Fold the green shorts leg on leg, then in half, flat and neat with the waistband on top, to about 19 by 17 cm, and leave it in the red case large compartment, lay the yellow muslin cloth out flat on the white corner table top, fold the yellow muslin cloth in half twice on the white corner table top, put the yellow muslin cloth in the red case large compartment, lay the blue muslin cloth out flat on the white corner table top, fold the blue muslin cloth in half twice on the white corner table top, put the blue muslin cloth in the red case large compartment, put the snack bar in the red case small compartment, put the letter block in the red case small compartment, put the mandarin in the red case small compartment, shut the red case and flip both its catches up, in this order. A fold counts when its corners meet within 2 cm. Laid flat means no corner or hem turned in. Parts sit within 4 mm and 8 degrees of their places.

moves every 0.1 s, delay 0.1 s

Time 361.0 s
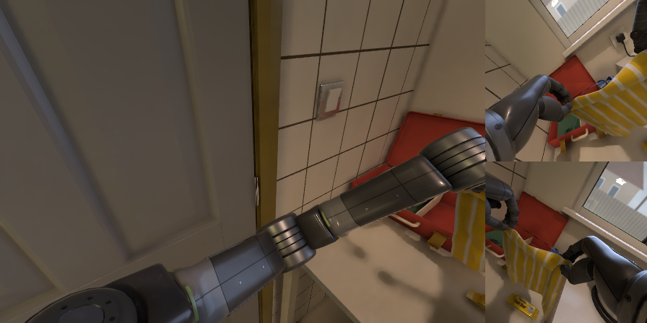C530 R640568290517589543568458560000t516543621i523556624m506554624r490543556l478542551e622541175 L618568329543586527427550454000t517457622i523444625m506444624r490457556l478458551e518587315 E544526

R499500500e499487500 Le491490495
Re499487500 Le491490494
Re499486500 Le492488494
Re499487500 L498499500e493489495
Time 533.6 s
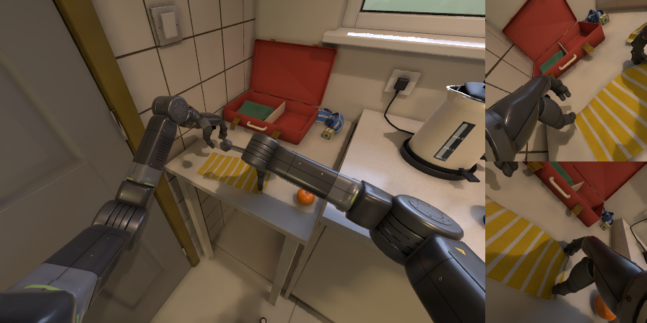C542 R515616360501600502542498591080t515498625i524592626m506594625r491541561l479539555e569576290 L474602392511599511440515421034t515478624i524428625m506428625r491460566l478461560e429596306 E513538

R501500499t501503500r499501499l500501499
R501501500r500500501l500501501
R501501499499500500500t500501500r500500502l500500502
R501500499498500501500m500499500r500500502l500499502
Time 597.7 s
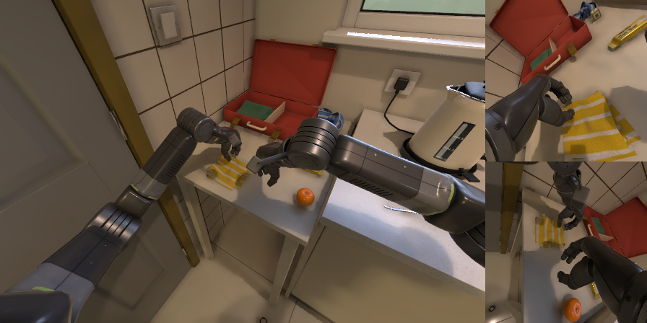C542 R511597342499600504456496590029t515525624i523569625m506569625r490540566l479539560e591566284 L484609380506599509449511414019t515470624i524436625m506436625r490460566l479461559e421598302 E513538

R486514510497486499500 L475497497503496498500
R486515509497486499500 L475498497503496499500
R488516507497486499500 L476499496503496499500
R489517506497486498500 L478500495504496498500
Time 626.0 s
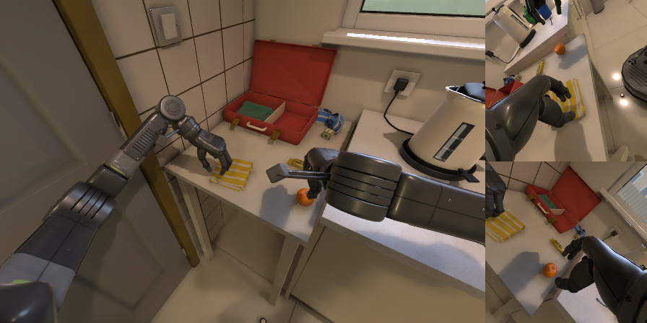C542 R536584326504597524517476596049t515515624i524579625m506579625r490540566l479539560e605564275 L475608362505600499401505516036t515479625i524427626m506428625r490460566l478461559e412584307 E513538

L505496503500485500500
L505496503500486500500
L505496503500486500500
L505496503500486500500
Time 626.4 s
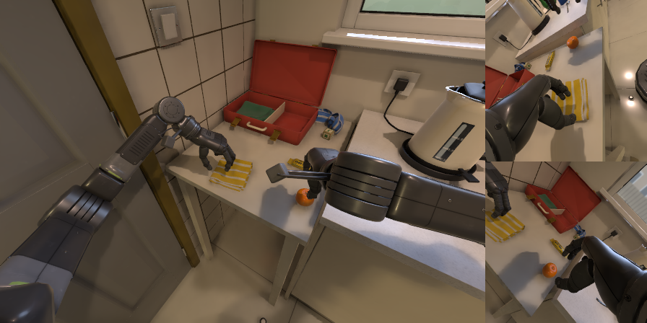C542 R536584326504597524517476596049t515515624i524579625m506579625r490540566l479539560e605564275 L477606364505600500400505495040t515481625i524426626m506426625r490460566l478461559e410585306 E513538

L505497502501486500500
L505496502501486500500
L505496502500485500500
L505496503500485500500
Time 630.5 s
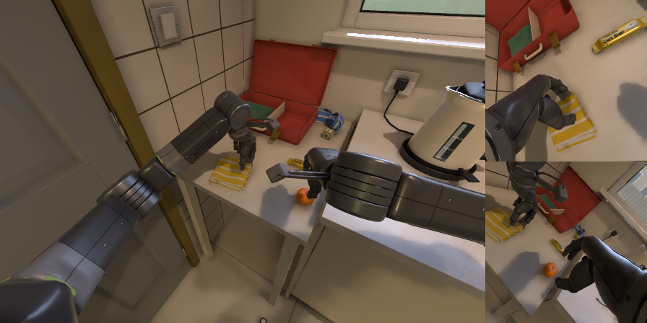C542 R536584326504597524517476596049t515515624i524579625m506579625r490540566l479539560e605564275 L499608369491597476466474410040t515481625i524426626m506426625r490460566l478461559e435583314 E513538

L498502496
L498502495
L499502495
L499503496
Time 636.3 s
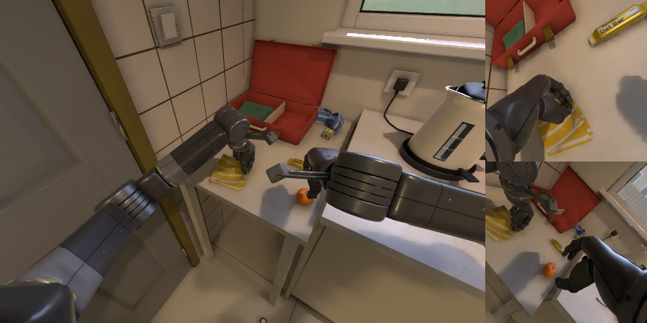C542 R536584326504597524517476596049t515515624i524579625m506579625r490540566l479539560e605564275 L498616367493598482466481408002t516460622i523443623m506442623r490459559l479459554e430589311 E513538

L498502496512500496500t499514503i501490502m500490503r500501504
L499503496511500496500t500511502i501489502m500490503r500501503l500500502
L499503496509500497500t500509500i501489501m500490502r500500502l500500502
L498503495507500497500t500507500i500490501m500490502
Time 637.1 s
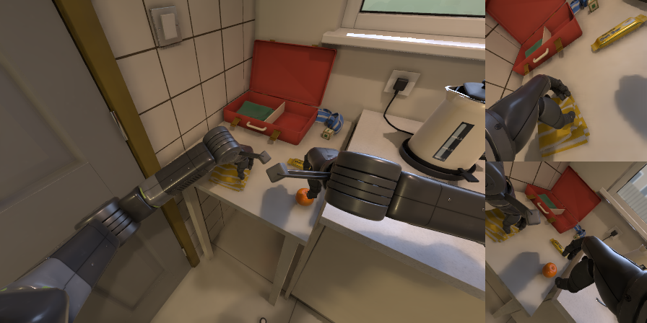C542 R536584326504597524517476596049t515515624i524579625m506579625r490540566l479539560e605564276 L498616366501600503465504406037t515477624i524424626m506426626r490460566l478461559e423594305 E513538

Lt501510501i500497500m500494500
L499501496t500504501i500498500m500497500
L499502496499500501500t500504501i500498500
L498502496t500501500i500502500m500502500
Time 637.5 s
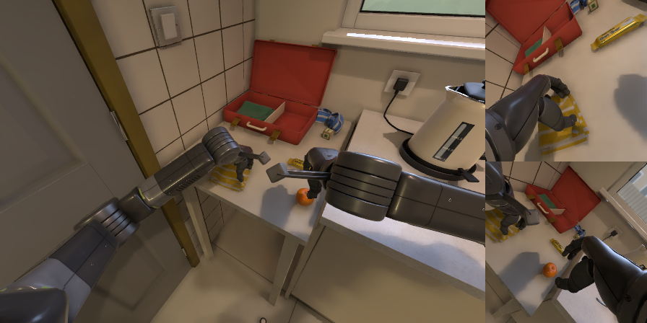C542 R536584326504597524517476596049t515515624i524579625m506579625r490540566l479539560e605564276 L497615365501600503465503406047t515482624i524420625m506420625r490460566l478461559e422594305 E513538

L498502496t500504500i500501500m500501500
L498501495t500505501
Lt500508501i500498500m500498500
L499502496t500509501m500497500
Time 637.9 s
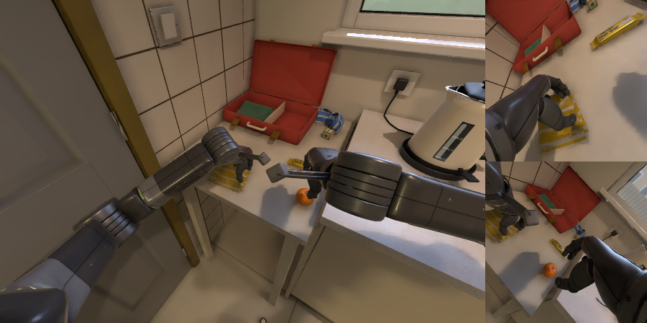C542 R536584326504597524517476596049t515515624i524579625m506579625r490540566l479539560e605564275 L497615364501600502465502406048t515484624i524421625m506421625r490460566l478461559e422594305 E513538

L499502496t500510500i500496500m500496500
L498502496t500510500i500497500
L498502496499500500500t501511500i500496500m500495500
L499502496
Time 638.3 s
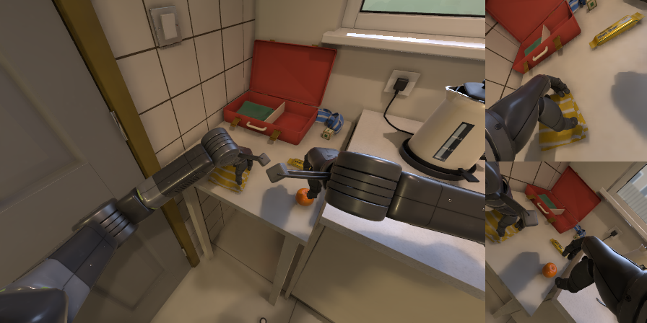C542 R536584326504597524517476596049t515515624i524579625m506579625r490540566l479539560e605564276 L496615363501600502465502406057t515490624i524417625m506417625r490460566l478461559e421595305 E513538

L499501496m500496500
L499501495
Lt501504499i500501500m500499500
L499502497t501496500i500504500m500502500r500500499
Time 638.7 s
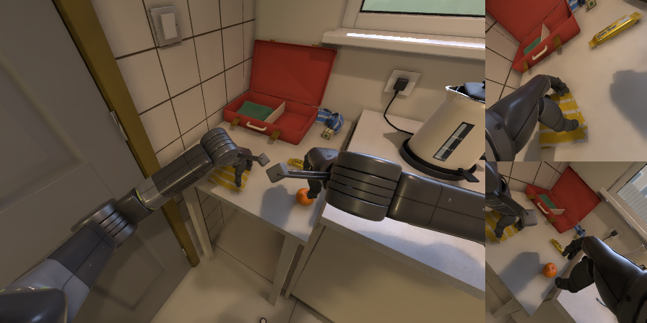C542 R536584326504597524517476596049t515515624i524579625m506579625r490540566l479539560e605564275 L496615362501600501465501406063t515493625i524415625m506415625r490460566l478461559e421595304 E513538

Lt501490500i499506500m500505500r500500497l501499497
Lt501488500i499506500m500506500
Lt500491500r500500497
Li500503500m500504500r500500497l500500498
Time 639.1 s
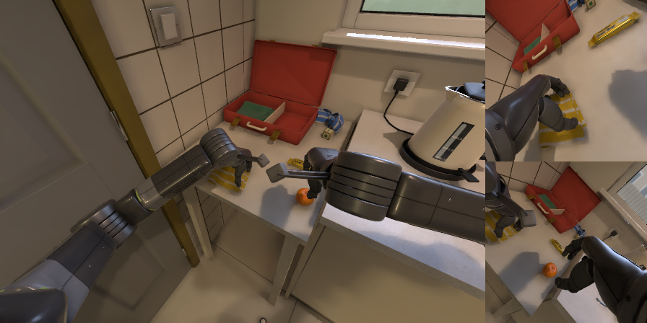C542 R536584326504597524517476596049t515515624i524579625m506579625r490540566l479539560e605564276 L496616362501600501465501406050t515486625i523422625m506420625r490460563l479460557e421595305 E513538

Lr500500497l500500498
Lt500498500i500502500r500499498
Lm500502500
L499501499r500499501l500500501
Lr500500502l500500502
Lr500500502
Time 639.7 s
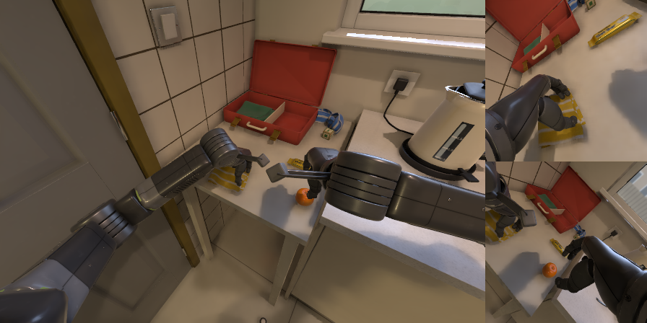C542 R536584326504597524517476596049t515515624i524579625m506579625r490540566l479539560e605564276 L496616362501600501465501406046t515486625i523424625m506424625r490459562l478460556e421595305 E513538

Lr500500502l501500502
L500499499
L500497499t500499500i501500500m500499500r500500502
L500496499i501498500m500498500l500500501
L500493499t500501500i500497500m500497500r500500502l500500502
L499489499i500497500
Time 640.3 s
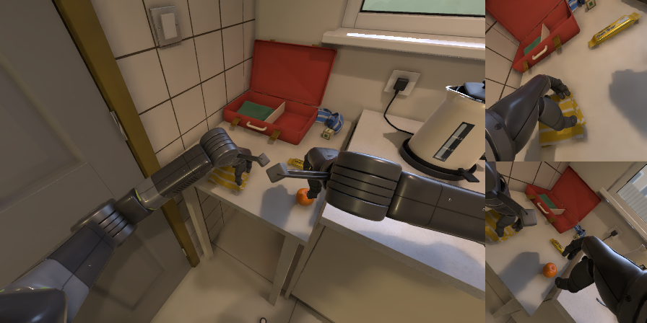C542 R536584326504597524517476596049t515515624i524579625m506579625r490540566l479539560e605564275 L496615361501600501465501406047t515485625i524423625m506423625r490459564l479460558e421594305 E513538

L499488500r500501501l500501501
L499489501500501500500
L498490502500502500500
L497490503
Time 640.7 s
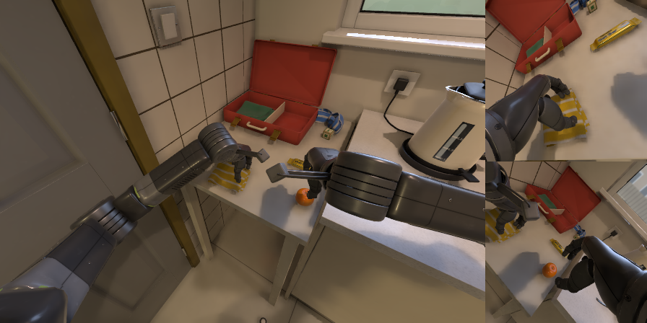C542 R536584326504597524517476596049t515515624i524579625m506579625r490540566l479539560e605564275 L496611362501600501464501407049t515486625i524421625m506421625r490460566l479461559e421593306 E513538

L495491505501502500500
L493491507
L492492509500502500500
L491493510500502500500
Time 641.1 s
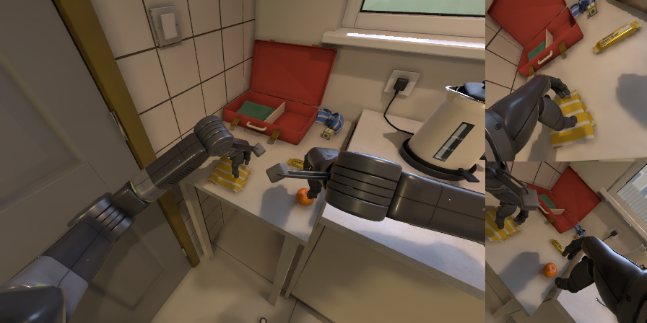C542 R536584326504597524517476596049t515515624i524579625m506579625r490540566l479539560e605564275 L494607365501600502462502407049t515486625i524421625m506421625r490460566l479461559e420591307 E513538

L491494511
L491495511501501500500
L493496509
L494498506500501500500
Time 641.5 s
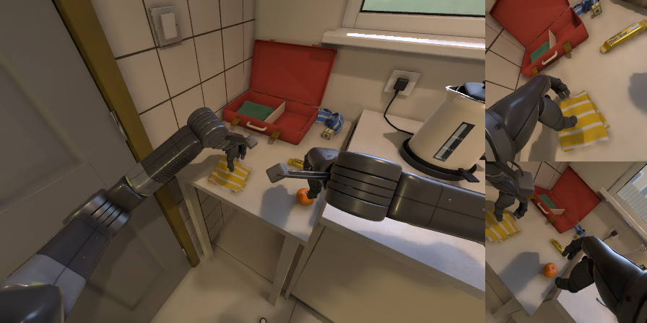C542 R536584326504597524517476596049t515515624i524579625m506579625r490540566l479539560e605564275 L490606370501600502460502408049t515486625i524421625m506421625r490460566l479461559e419589307 E513538

L497498503500501500500
hold
hold
L500499499
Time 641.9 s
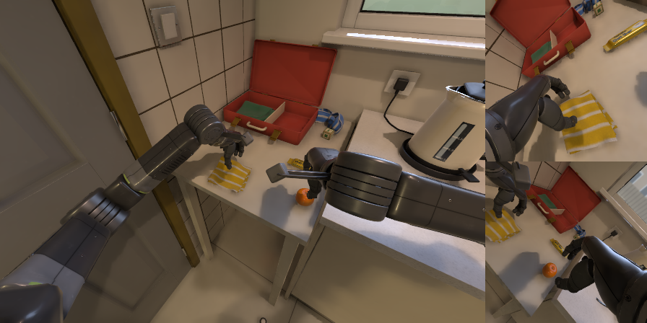C542 R536584326504597524517476596049t515515624i524579625m506579625r490540566l479539560e605564275 L489605371501600502459502409049t515486625i524421625m506421625r490460566l479461559e418588307 E513538

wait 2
L502499496500498500500t500495500i500505500m500504500
L504499492501495500500i500502500m500502500
L506500488501492500500t500498500i500501500
L508500486502490500500t500497499i500502500m500501500
L509501485502488499500t501491498i499505499m500505499r500499498l500499498
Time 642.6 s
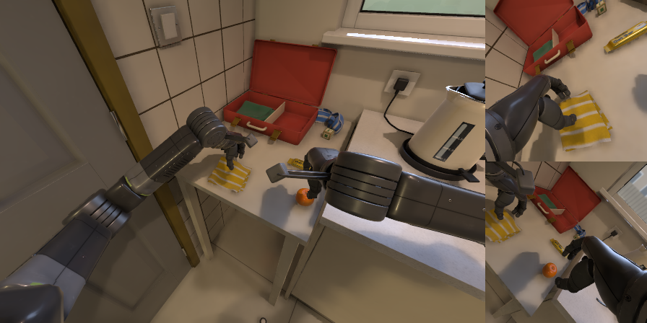C542 R536584326504597524517476596049t515515624i524579625m506579625r490540566l479539560e605564275 L490606368501600503467503406043t515482625i524424625m506423625r490460566l479461559e420590307 E513538

L509502484502488499500t500499500i500501500m500501500r499500500l501500500
L507502485501487500500t500494500i500503500m500503500r500500499l500500499
L506502486501487500500t500504501i500499501m500499501r500500501l500500501
L506504487501487500500r500500501
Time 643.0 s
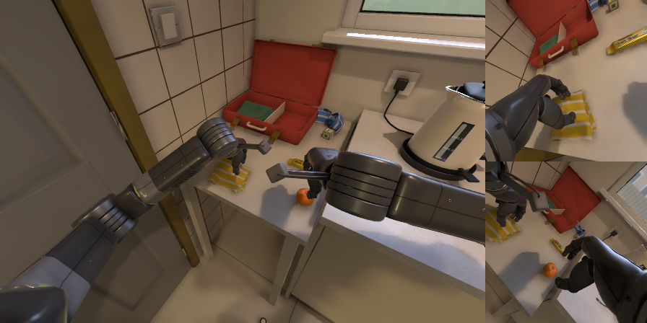C542 R536584326504597524517476596049t515515624i524579625m506579625r490540566l479539560e605564275 L494607362501600506484506401034t515476624i524427625m506427625r490460565l479461559e424593306 E513538

L505505489502487500500
L504505490502488500500
L502505491501489500500
L502508493500490500500
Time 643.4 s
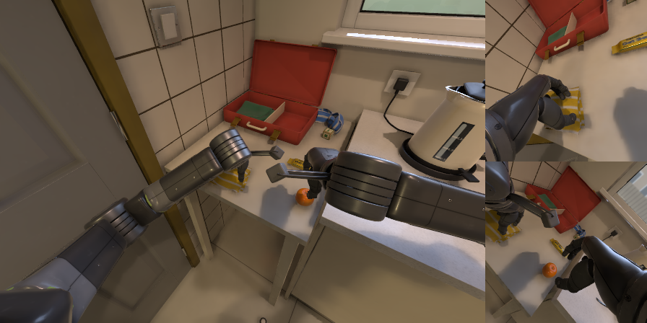C542 R536584326504597524517476596049t515515624i524579625m506579625r490540566l479539560e605564275 L496609358500600508501508400039t515480624i523426626m506426625r490460566l479461559e428596305 E513538

L501510494500492500500e506504499
L501510495500494500500e503503499
L500507497500496500500
L500503498500497500500
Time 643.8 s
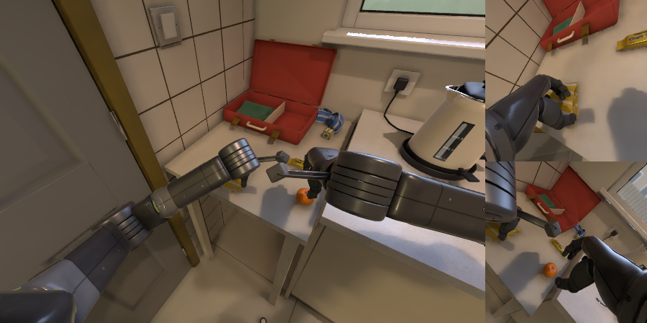C542 R536584326504597524517476596049t515515624i524579625m506579625r490540566l479539560e605564275 L496613356500600508512508401039t515480624i523426626m506426625r490460566l479461559e430598305 E513538

hold
hold
hold
L500500499
L499502500
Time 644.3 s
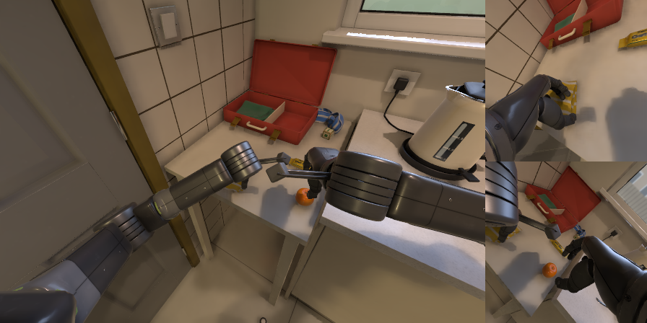C542 R536584326504597524517476596049t515515624i524579625m506579625r490540566l479539560e605564275 L496614356499600508514508401039t515480624i523426626m506426625r490460566l479461559e430598305 E513538

L499503500
L499504499500501501500
L500504499
L500504499
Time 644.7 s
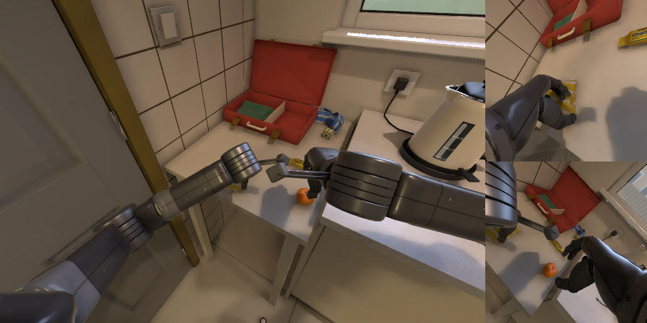C542 R536584326504597524517476596049t515515624i524579625m506579625r490540566l479539560e605564275 L496615356499600508513508401039t515480624i523426626m506426625r490460566l479461559e430599304 E513538

L500499499
hold
Lt500501500
hold
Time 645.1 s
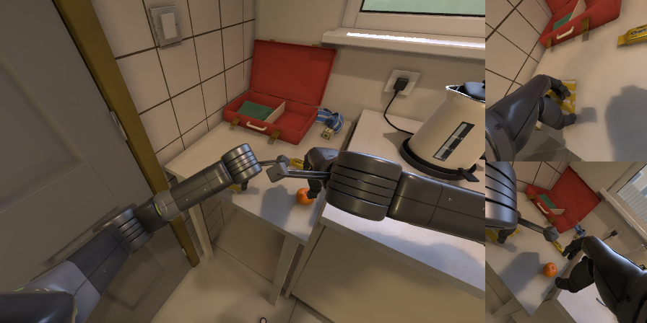C542 R536584326504597524517476596049t515515624i524579625m506579625r490540566l479539560e605564276 L496615356498600508513508401039t515480624i523426626m506426625r490460566l479461559e430599304 E513538

hold
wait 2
L500499499500499499500
hold
L500500499
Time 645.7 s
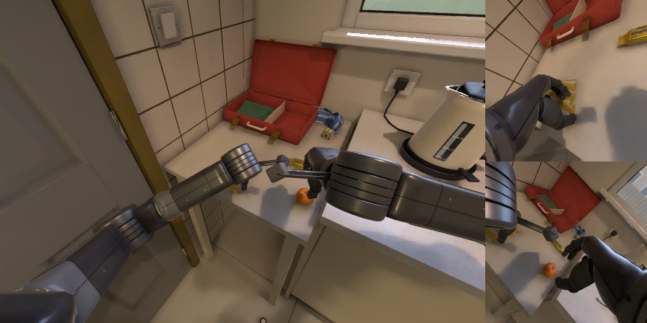C542 R536584326504597524517476596049t515515624i524579625m506579625r490540566l479539560e605564275 L496615356499600508514508401040t515481624i523426626m506426625r490460566l479461559e430599304 E513538

Lt500502500i500498500m500498500
hold
L499501500t500503500
L500500500500501500500t500505500i500498500m500498500
L500500501500503500500
L500500501500504500500t500507501i500497500m500497500
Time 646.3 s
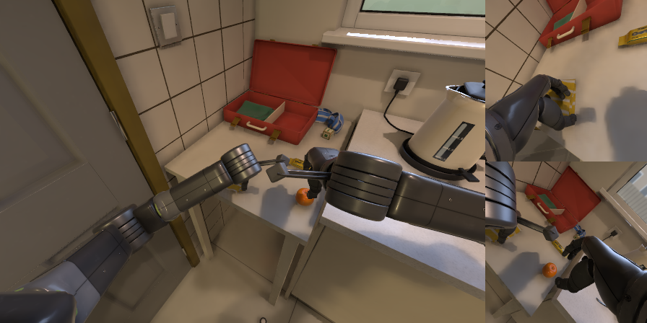C542 R536584326504597524517476596049t515515624i524579625m506579625r490540566l479539560e605564276 L496615356499600507513507401044t515482624i523423626m506423625r490460566l479461559e430599304 E513538

L500500501500504500500
L501500501499504500500t499506500
L501500501499504500500
hold
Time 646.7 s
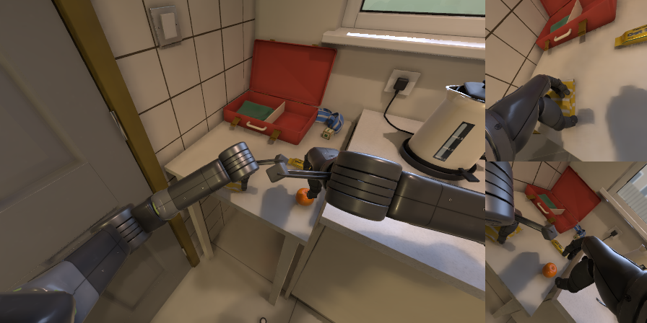C542 R536584326504597524517476596049t515515624i524579625m506579625r490540566l479539560e605564275 L496615357500600506507506400051t515487624i523421626m506421625r490460566l479461559e429598304 E513538

hold
hold
L500497499t500499500
L500494499t500498500
L500491500
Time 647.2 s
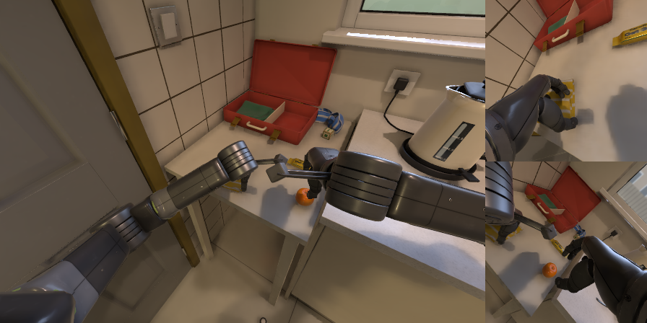C542 R536584326504597524517476596049t515515624i524579625m506579625r490540566l479539560e605564276 L496615357500600506506506400052t515488624i523421626m506421625r490460566l479461559e429598304 E513538

L500489500501501500500t500498500
L499489500500503500500
L499489500500506500500
L498490501500508500500t500499500
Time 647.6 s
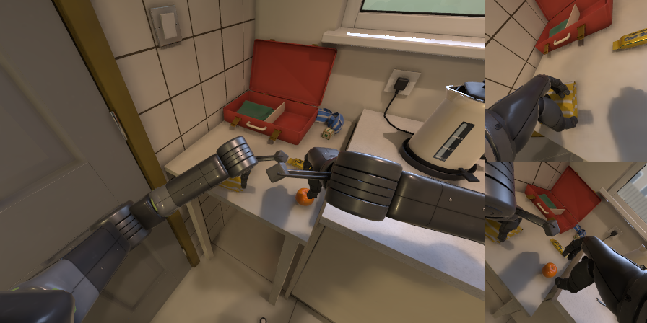C542 R536584326504597524517476596049t515515624i524579625m506579625r490540566l479539560e605564275 L496611357500600506503506400050t515487624i523421626m506421625r490460566l479461559e428596305 E513538

L497491502500510500500
L496492504499511500500
L495491506499511500500
L494492508499510501500
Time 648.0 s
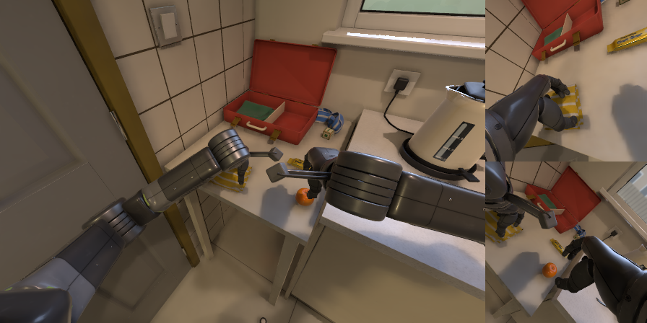C542 R536584326504597524517476596049t515515624i524579625m506579625r490540566l479539560e605564275 L495608359501600506489506401050t515486624i523421626m506421625r490460566l479461559e424594306 E513538

L493493509500510500500
L492494510500511500500
L491494510500511500500
L491495511499510500500
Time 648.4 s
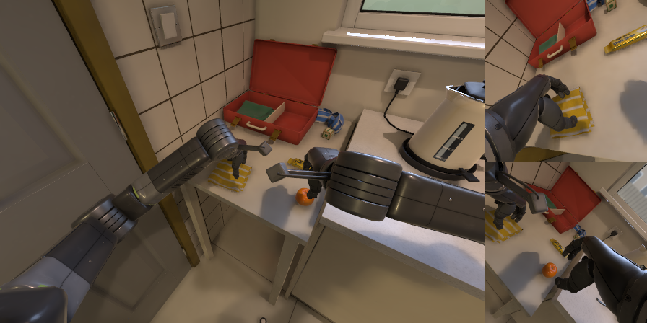C542 R536584326504597524517476596049t515515624i524579625m506579625r490540566l479539560e605564275 L492606363501600505473505404050t515486624i523421626m506421625r490460566l479461559e420592306 E513538

L491496511499509500500
L493497509500507500500
L495498507500505500500
L497499503500503500500
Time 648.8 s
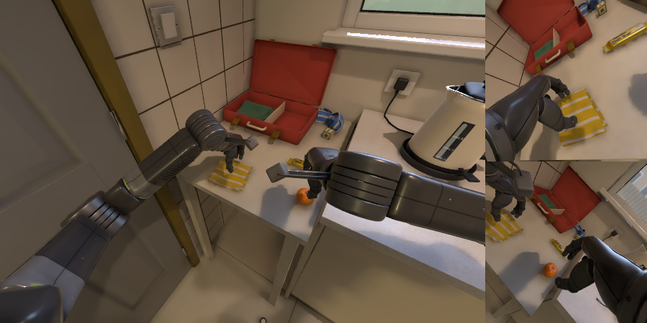C542 R536584326504597524517476596049t515515624i524579625m506579625r490540566l479539560e605564275 L489605368501600504463504407050t515486624i523421626m506421625r490460566l479461559e417590306 E513538

hold
L500499499
hold
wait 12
Le509511497
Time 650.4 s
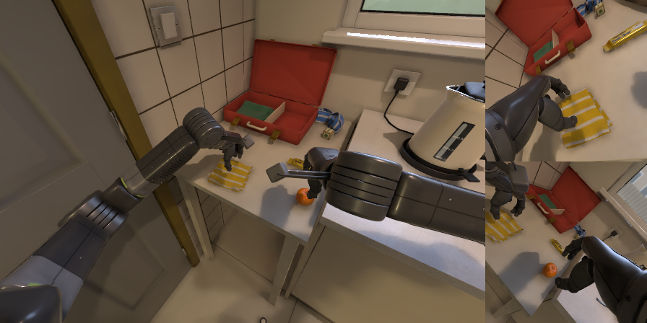C542 R536584326504597524517476596049t515515624i524579625m506579625r490540566l479539560e605564275 L489605368501600504462504408050t515486624i523421626m506421625r490460566l479461559e417589306 E513538

Le517520494
Le522523492
Le519518493
hold
